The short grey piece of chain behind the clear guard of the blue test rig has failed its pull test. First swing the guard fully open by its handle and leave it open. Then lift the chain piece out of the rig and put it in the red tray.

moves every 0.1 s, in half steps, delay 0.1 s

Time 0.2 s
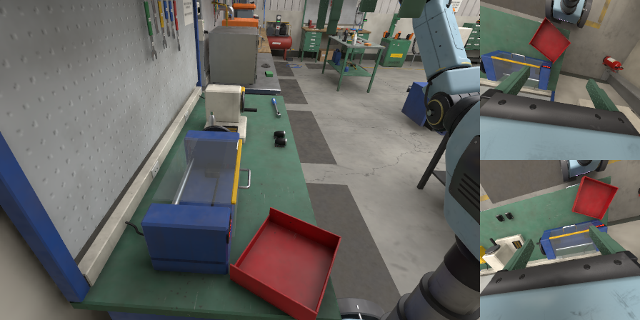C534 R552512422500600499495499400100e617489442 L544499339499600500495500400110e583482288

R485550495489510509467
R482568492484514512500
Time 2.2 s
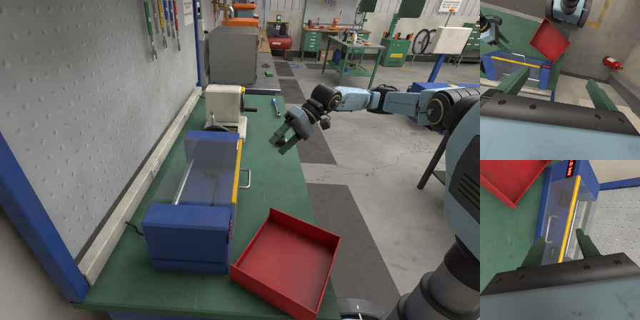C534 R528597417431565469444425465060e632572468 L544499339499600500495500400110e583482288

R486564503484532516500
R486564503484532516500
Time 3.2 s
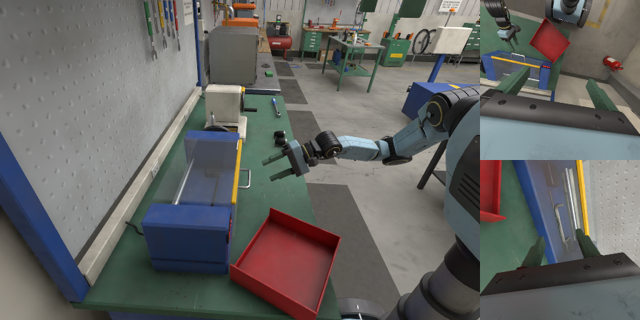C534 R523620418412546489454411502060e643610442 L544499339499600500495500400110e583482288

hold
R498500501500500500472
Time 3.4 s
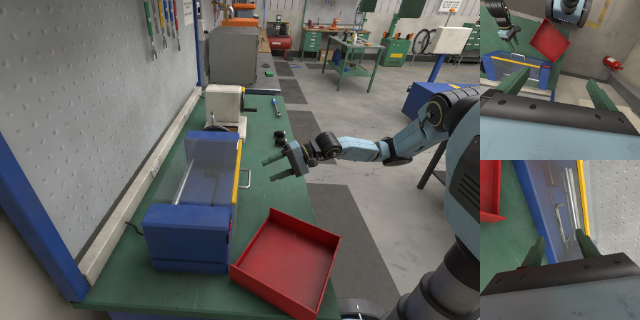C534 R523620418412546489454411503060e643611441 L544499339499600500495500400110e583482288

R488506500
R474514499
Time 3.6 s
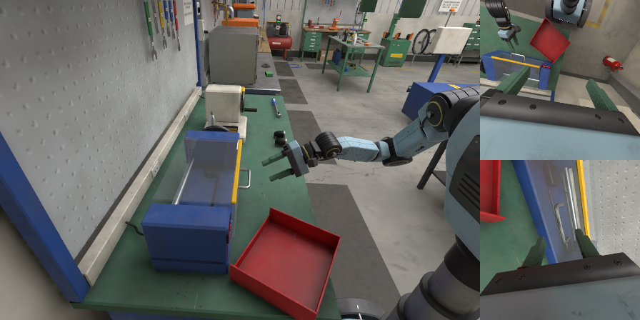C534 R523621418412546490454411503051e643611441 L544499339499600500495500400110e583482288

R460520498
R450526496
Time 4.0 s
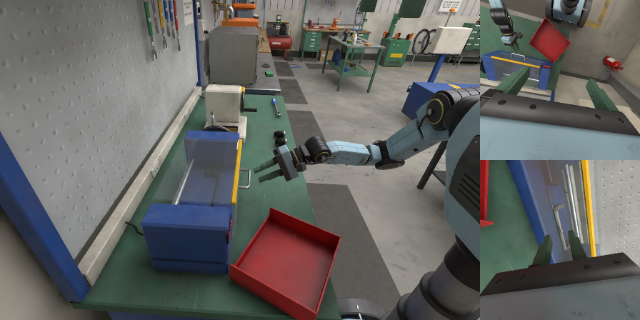C534 R514625417412546490454411503032e636613439 L544499339499600500495500400110e583482288

R460520495
R469516497
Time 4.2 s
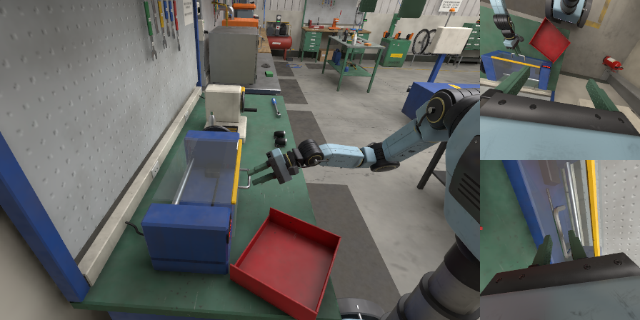C534 R509628417412545490454411503032e631615438 L544499339499600500495500400110e583482288

R480512497
R487506498500498500500
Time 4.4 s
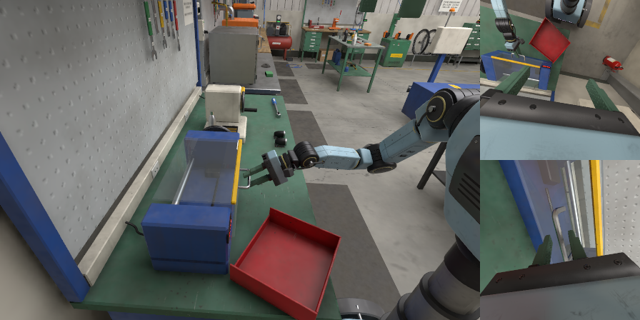C534 R506629417412545490454411503032e628615436 L543499339499600500495500400110e583482288

R495502498
hold
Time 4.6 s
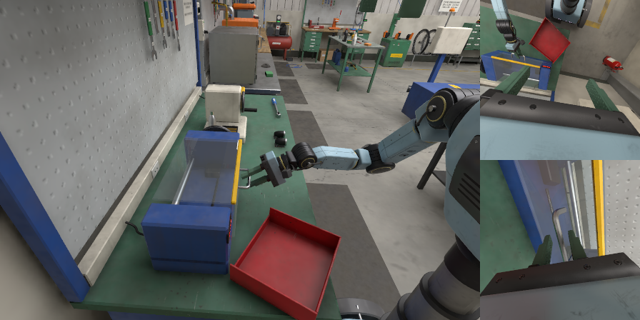C534 R505630417412545489454411502032e627616436 L544499339499600500495500400110e583482288

hold
R500500500500500500475
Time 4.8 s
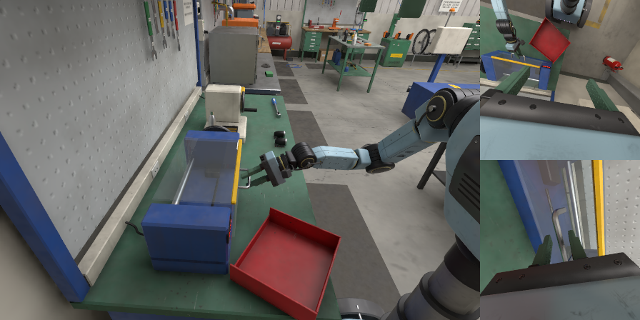C534 R505630416412545489454411502032e626615436 L544499339499600500495500400110e583482288

hold
hold
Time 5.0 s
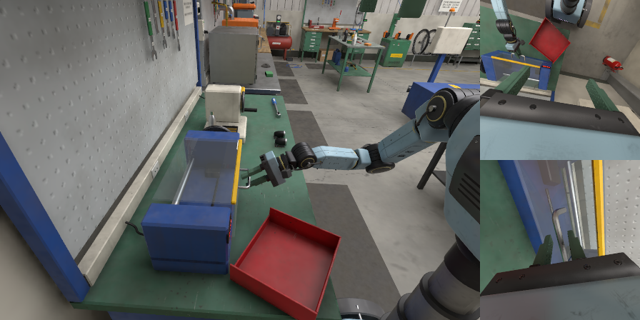C534 R505630416412545489454411502023e626615436 L544499339499600500495500400110e583482288

hold
R503504501
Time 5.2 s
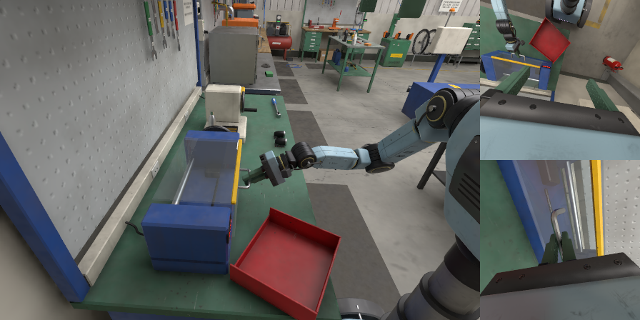C534 R505630416411545489454411502010e626615436 L544499339499600500495500400110e583482288

hold
R504496500
R507480501
R510456501499502498500
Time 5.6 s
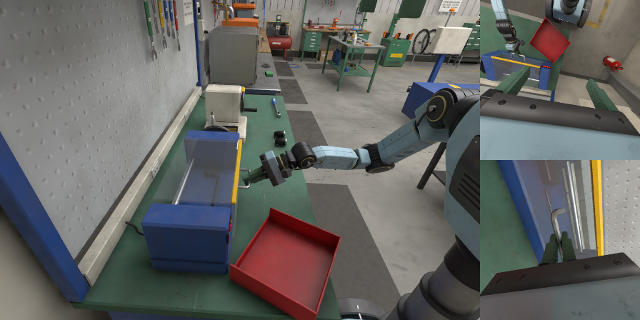C534 R505630416412545489454411502010e626615437 L543499339499600500495500400110e583482288

R510434501500502496500
R507416501500500496500
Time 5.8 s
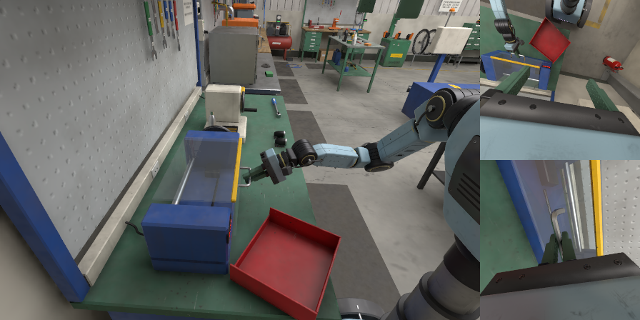C534 R505626416412546489453412502010e626615438 L543499339500600500495500400110e583482288

R501400502500500496500
R492392502498500497500
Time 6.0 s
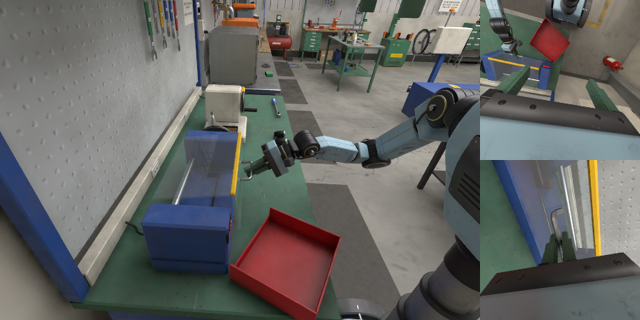C534 R506618416413549489451413502010e623612441 L543499339499600500495500400110e583482288

R480388502498502497500
R471390502499502498500
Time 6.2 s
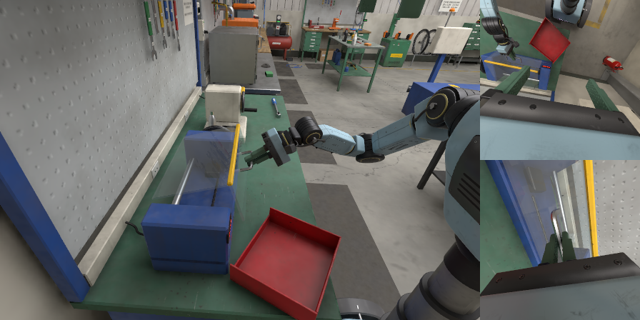C534 R506607416415551489448414502010e618608444 L543499339499600500495500400110e583482288

R460394502499502498500
R451400503499500498500e407458495
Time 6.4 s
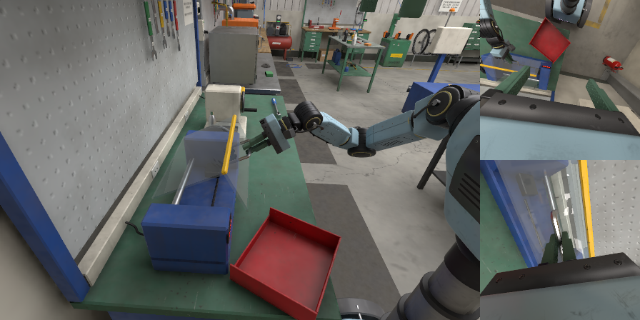C534 R504596417416553489447415502010e610604446 L544499339499600500495500400110e583482288

R441402501499500498500
R434410501499502498500
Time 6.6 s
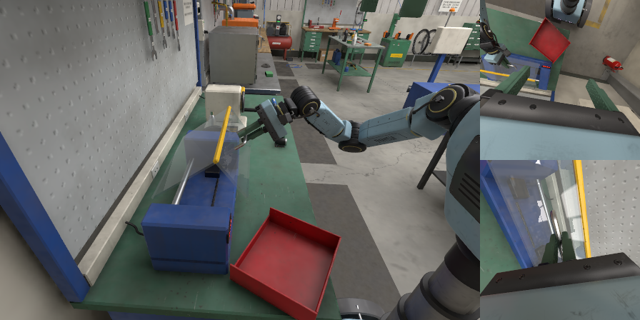C534 R499585417416554489446416502010e601599446 L544499339499600500495500400110e583482288

R427416500499502498500
R419422500499500498500
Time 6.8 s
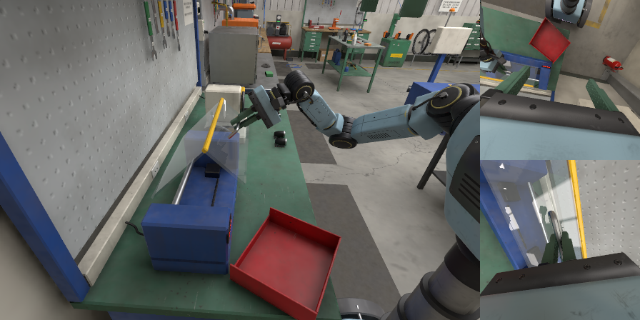C534 R493575417417555489445417502010e591593445 L544499339499600500495500400110e583482288

R412428499499500498500e413438460
R408438499e418438452
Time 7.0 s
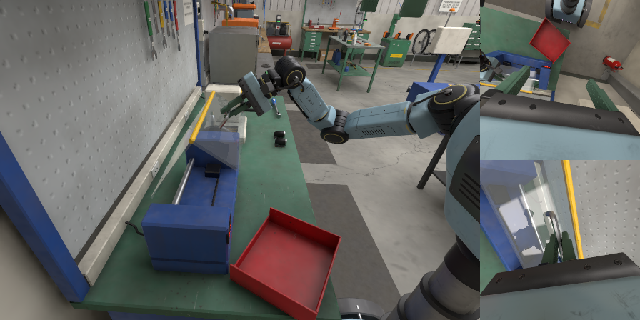C534 R485567418418556489444417503010e582587443 L544499339499600500495500400110e583482288

R402446498500500500500e426434450
R398454498500500500500e431428447
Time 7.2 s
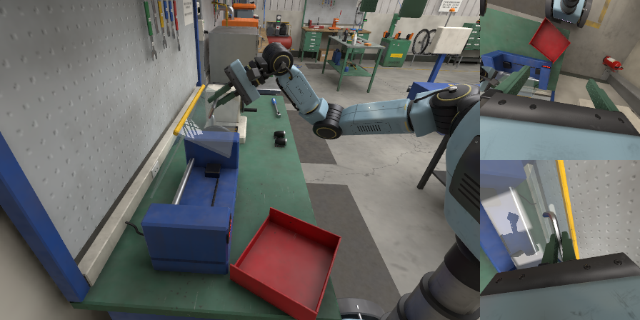C534 R476559419418557489443418503010e573580438 L544499339499600500495500400110e583482288

R394462496e438424443
R396472495e444424438
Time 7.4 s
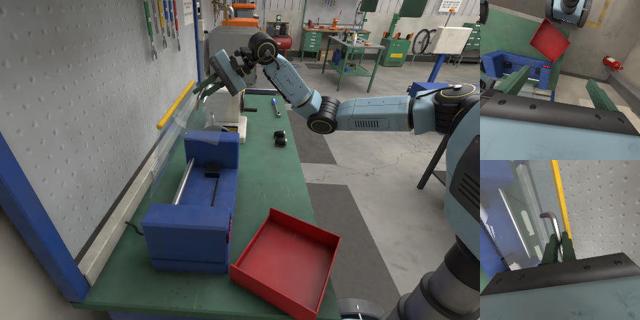C534 R466554419419557488442418503010e566572433 L544499339499600500495500400110e583482288

R405482494501500502500
R420490493
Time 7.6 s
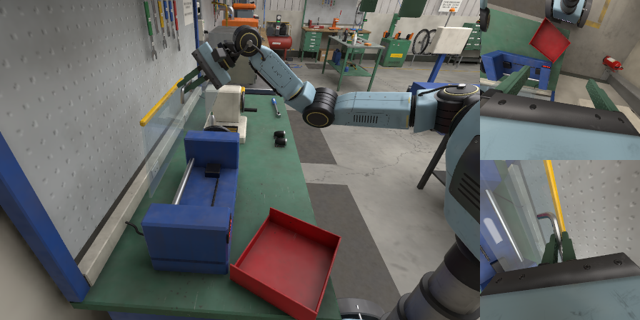C534 R456550420419557488442418503010e560563427 L544499339499600500495500400110e583482288

R432496490
R447500488
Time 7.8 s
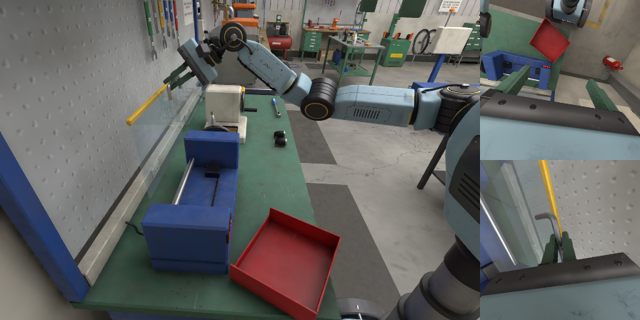C534 R448548421419557489442418504010e556555421 L544499339499600500495500400110e583482289

R464502488
R479504487503498501500
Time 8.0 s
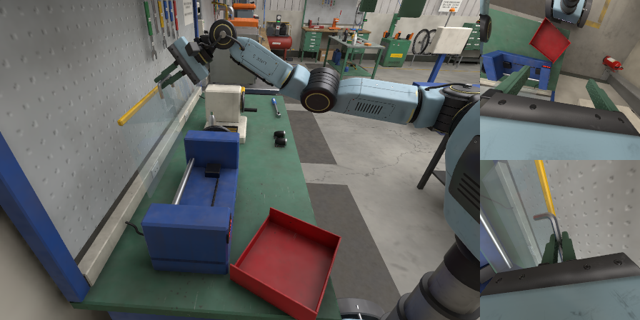C534 R443548422418557489443418504010e554547416 L544499339499600500495500400110e583482289

R488504486
hold
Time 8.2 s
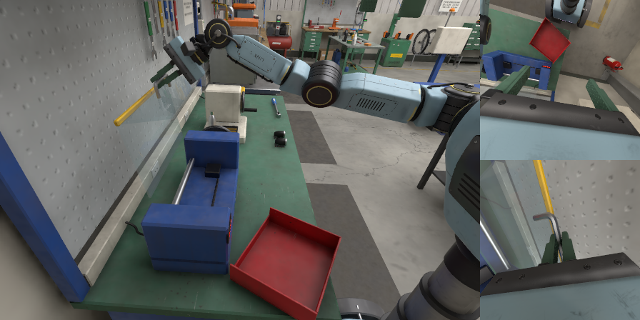C534 R440548422418557489443418504010e554543414 L544499339499600500495500400110e583482289

hold
hold
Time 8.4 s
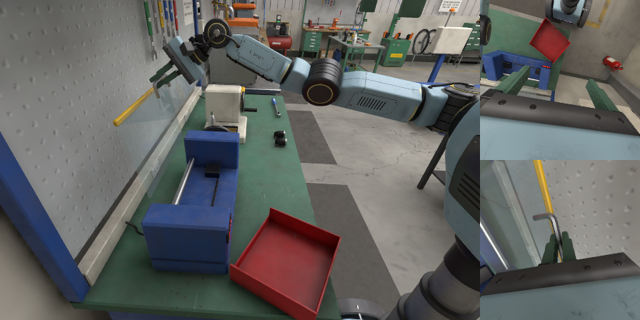C534 R440548422418557489443418504010e554542413 L544499339499600500495500400110e583482289

R494504485500498500520
hold
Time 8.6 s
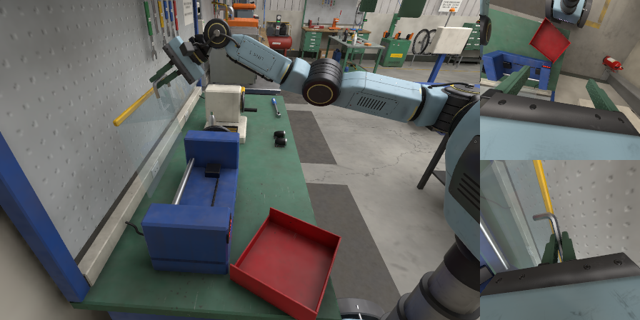C534 R440548422418557489443418504010e554542413 L544499339499600500495500400110e583482289

hold
R501502502
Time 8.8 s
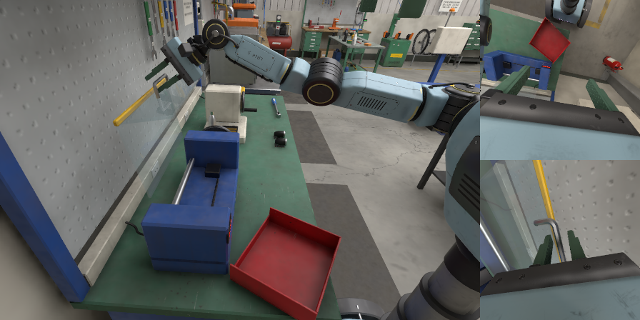C534 R439548420418557489443418503030e553541412 L543499339499600500495500400110e583482289

R510496506
R522488506
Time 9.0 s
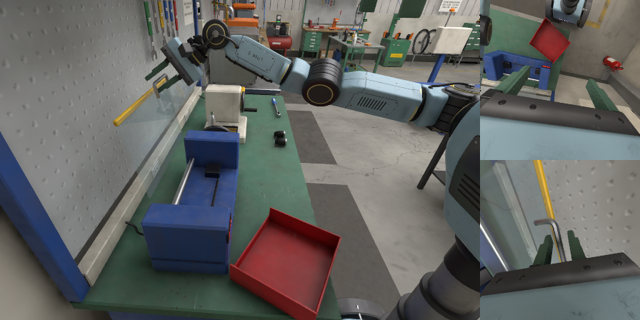C534 R440548420418557489443418503030e553542412 L544499339499600500495500400110e583482289

R541480504
R563474506500502500500
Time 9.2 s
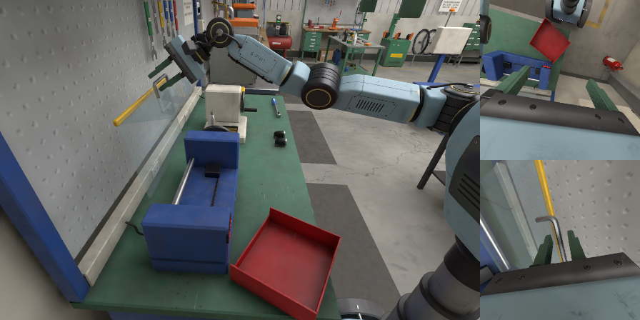C534 R442546420418557489443418503030e554545415 L543499339499600500495500400110e583482289

R582480506499502498500
R596492503500502491500e531556554
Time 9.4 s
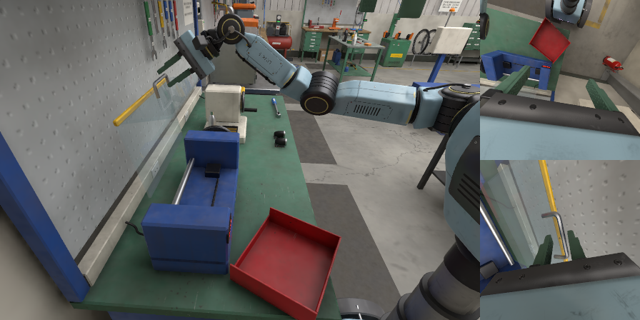C534 R450543421418557490443418503030e556552421 L543499339499600500495500400110e583482289

R602512497500502484500e526548542
R601534496502504476500e528542537
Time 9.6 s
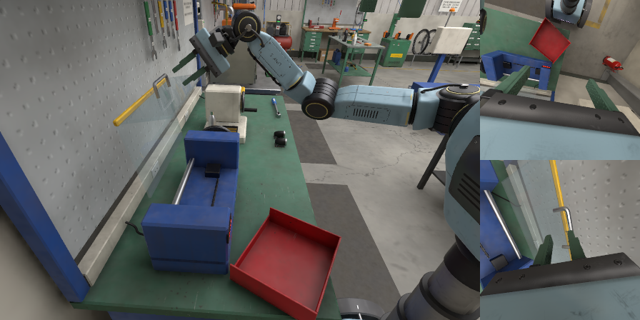C534 R461543421420560490440420503030e560558427 L544499339499600500495500400110e583482289

R591558494501504469500e524534530
R578576492501504465500
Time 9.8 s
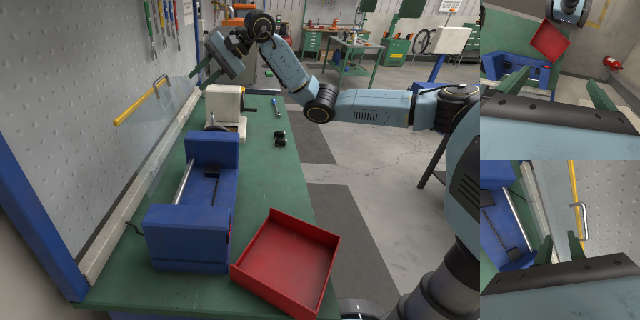C534 R471548420426567492433426503030e563563431 L544499339499600500495500400110e583482288

R563590490503504464500e524524526
R548600491504502466500
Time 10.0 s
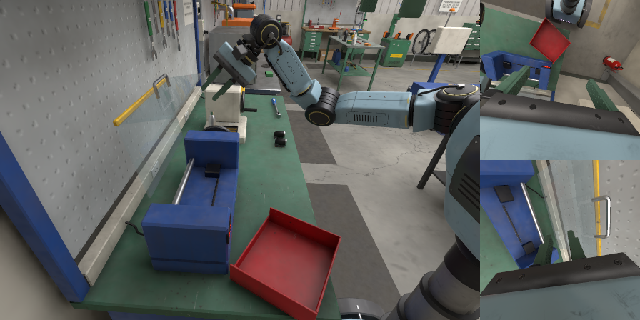C534 R479556419435576494424435504030e565567434 L544499339499600500495500400110e583482288

R535604492503502469500
R523606492502502471500e512524505
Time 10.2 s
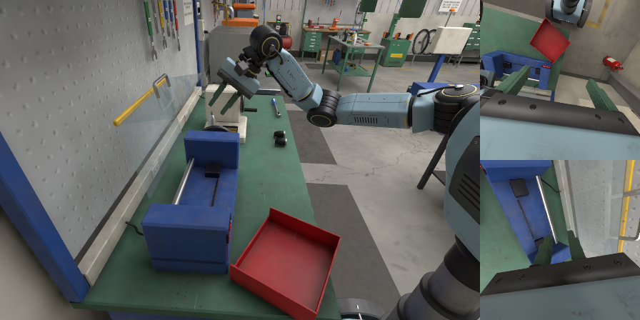C534 R484567418444583495417444504030e568569437 L544499339499600500495500400110e583482289

R514608492503502473500e509518504
R506608494504502475500
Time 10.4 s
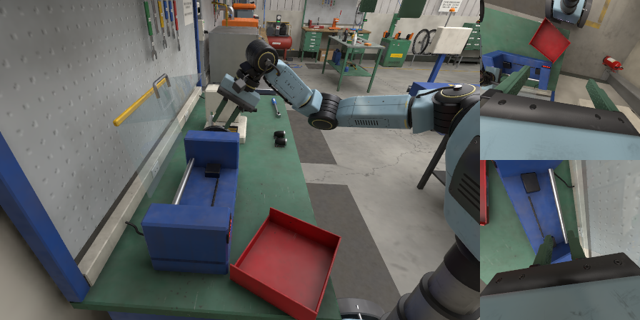C534 R486578417453588497412453505030e569572437 L544499339499600500495500400110e583482289

R502608495502502476500
R496606493502500478500
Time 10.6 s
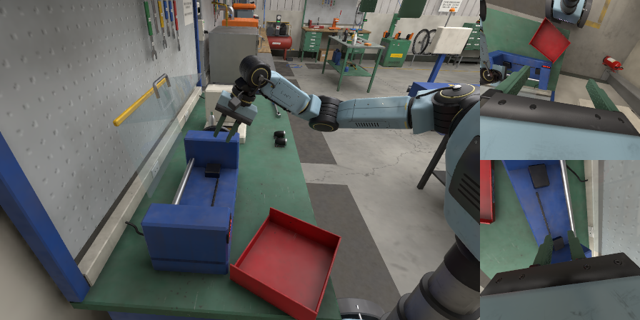C534 R486590416461592498408462505030e570574437 L544499339499600500495500400110e583482288

R491604496504500482500
R488604495503500485500
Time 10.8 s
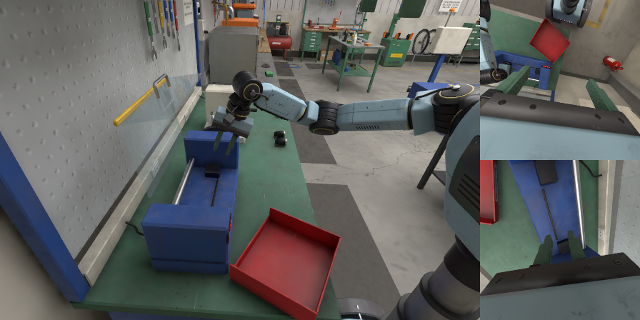C534 R486601416469595499405469505030e569577435 L544499339499600500495500400110e583482289

R486604496503502485500
R485604497502502487500
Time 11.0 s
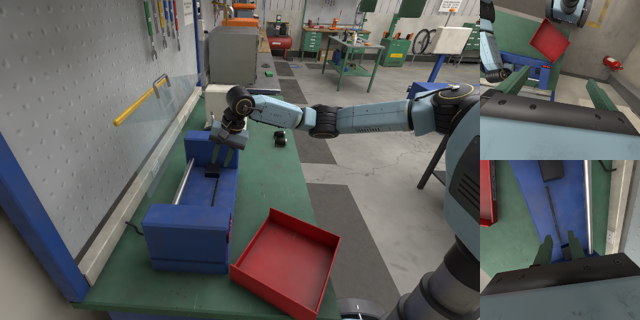C534 R484613416474597500403474505030e569579432 L544499339499600500495500400110e583482289

R483594498501500490500e486518460
R486582499502500492500e486514460
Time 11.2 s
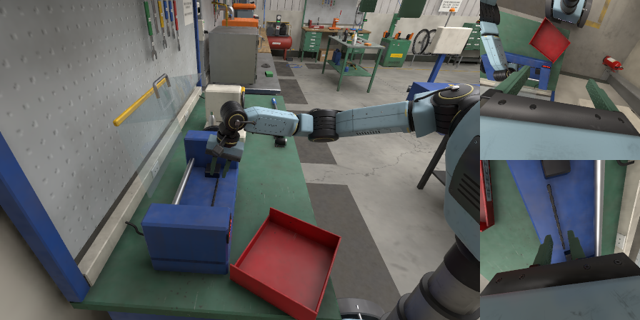C534 R483624416479598501402479506030e567581428 L543499339499600500495500400110e583482289

R487564498502500495500e487508466
R491548500
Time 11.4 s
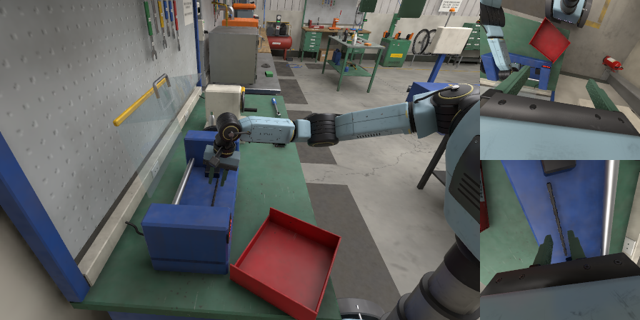C534 R481632416482598501402482505030e565583424 L544499339499600500495500400110e583482288

R493532499
R496522500
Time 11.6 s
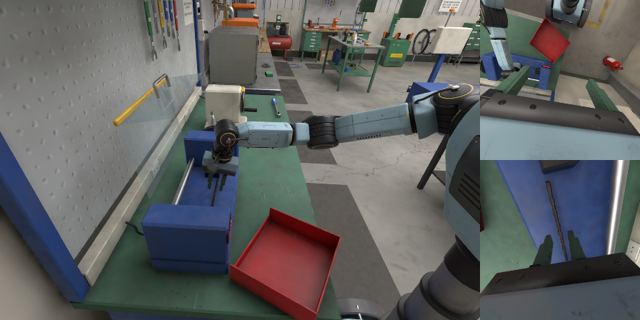C534 R480636416483598501402482506030e564583421 L543499339499600500495500400110e583482288

R497510499
R498504501
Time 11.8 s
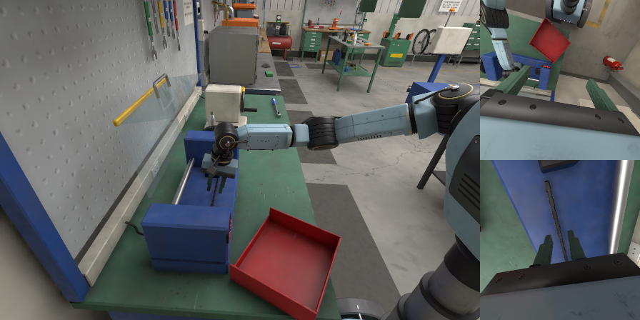C534 R480638416482598501402482505030e564583420 L544499339499600500495500400110e583482288

hold
hold
hold
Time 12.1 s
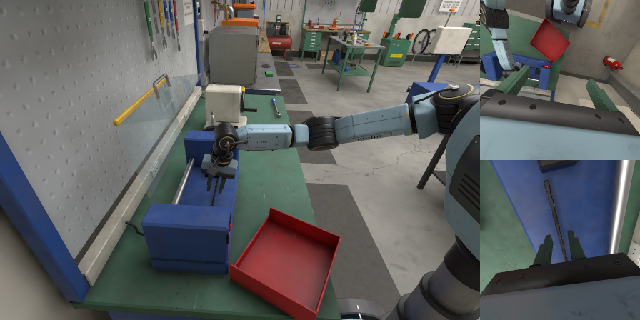C534 R480638416482598501402482505030e564583420 L544499339499600500495500400110e583482288

R504504507500500500497
R506508515
R504520516500502500500
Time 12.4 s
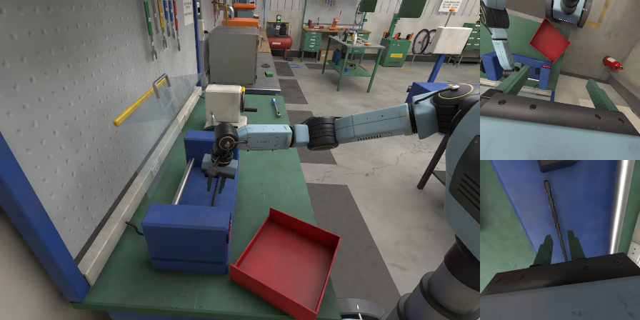C534 R480639416482598501402482505027e564584420 L544499339499600500495500400110e583482288

R499532510
R496536505
